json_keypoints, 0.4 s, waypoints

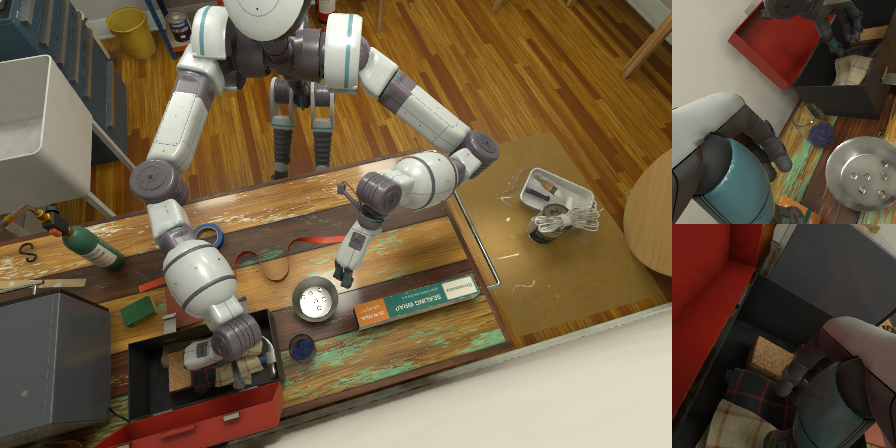R 949 -102 119, 0 -1 -100, 17 -99 1, 40, tips 21 28 153, 30 88 155, 6 88 155. L 684 255 240, 6 3 -100, -94 34 -5, 39, tips 21 -28 153, 30 -88 154, 6 -88 155. Base. Camera 1024 243 1192, -44 -4 -90, -9 100 0
{"right": {"points": [948.8, -100.9, 239.2, 943.8, -72.4, 119.0, 954.0, -131.0, 119.4], "thumb": [21.1, 28.2, 153.3], "index": [29.7, 88.1, 154.8], "middle": [5.8, 88.1, 155.0]}, "left": {"points": [676.9, 251.7, 360.2, 656.3, 264.8, 239.1, 711.9, 244.5, 241.9], "thumb": [20.9, -28.3, 153.0], "index": [29.7, -88.2, 154.4], "middle": [6.0, -87.9, 154.6]}, "base": [0.0, 0.0, 0.000]}

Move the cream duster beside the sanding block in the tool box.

{"right": {"points": [947.4, -100.9, 234.0, 942.8, -73.1, 113.8, 952.7, -130.1, 114.2], "thumb": [21.1, 29.2, 153.2], "index": [29.7, 86.1, 154.8], "middle": [5.8, 87.1, 155.0]}, "left": {"points": [676.4, 251.3, 360.7, 655.9, 264.4, 239.5, 711.4, 244.1, 242.4], "thumb": [21.1, -28.1, 153.1]}, "base": [0.0, -0.1, 0.000]}
